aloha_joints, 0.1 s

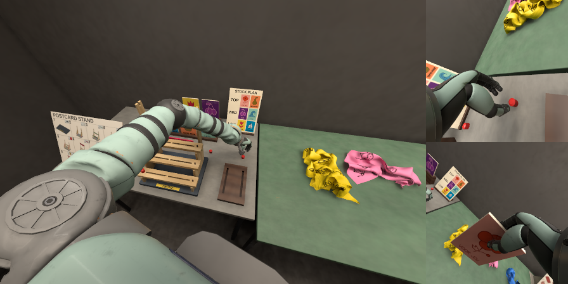R joints 69 99 -35 112 120 -80 47, 451 -330 499, 16 5 -99, 95 25 17, 3, tips 13 31 105, 21 46 106, 6 47 106. L joints 80 35 -112 65 73 -19 53, 600 134 58, 0 0 -100, -90 44 0, 29, tips 13 -18 104, 20 -60 105, 5 -61 105. Torso joints 331. Base. Head 28 44. Camera 90 37 661, 60 34 -73, 47 -88 -2
[1.404, 0.613, -1.947, 1.136, 1.273, -0.340, 0.920, 0.36, 0.013, -0.018, 0.104, 0.020, -0.060, 0.105, 0.005, -0.061, 0.105, 1.205, 1.735, -0.609, 1.963, 2.086, -1.391, 0.824, 0.04, 0.013, 0.031, 0.105, 0.021, 0.046, 0.106, 0.006, 0.047, 0.106, 0.331, 0.000, 0.000, 0.000, 0.489, 0.772]

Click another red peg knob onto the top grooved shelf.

[1.389, 0.593, -1.949, 1.103, 1.284, -0.327, 0.899, 0.37, 0.013, -0.018, 0.104, 0.020, -0.060, 0.105, 0.005, -0.061, 0.105, 1.205, 1.735, -0.609, 1.963, 2.086, -1.391, 0.824, 0.00, 0.014, 0.035, 0.104, 0.020, 0.044, 0.105, 0.006, 0.045, 0.105, 0.331, 0.000, 0.000, 0.000, 0.487, 0.772]
